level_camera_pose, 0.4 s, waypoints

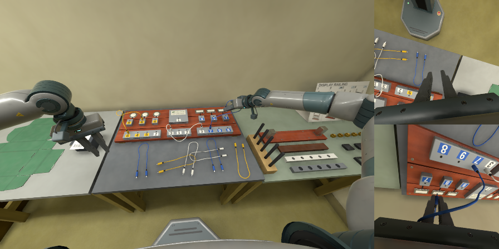R 265 540 651, -36 75 56, -93 -23 -29, 11. L -350 445 272, 0 100 0, -87 0 -49, 26. Base. Camera 687, 0 73 69, 100 0 0
R566635413464575556407477471011 L413611318500600500413500451026 B500500500

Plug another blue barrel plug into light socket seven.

R573649419470567567409500459000
